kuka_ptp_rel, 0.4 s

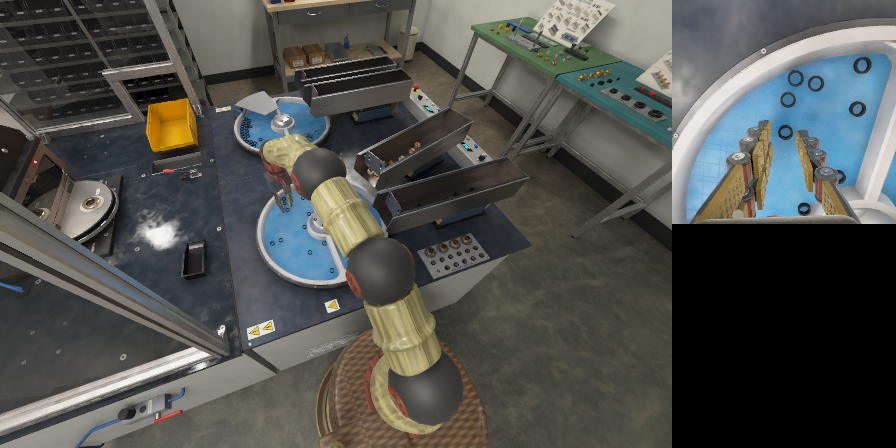R joints -10 51 21 52 0 56 -2, 789 129 41, -1 -1 -100, 21 -98 0, 27. Torso joints 260. Base. Camera 50 169 899, 55 -20 -82, -33 -94 0

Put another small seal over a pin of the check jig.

PTP_REL {A1 0.07, A2 0.41, A3 -0.05, A4 -0.25, A5 0.00, A6 -0.09, A7 -0.07}
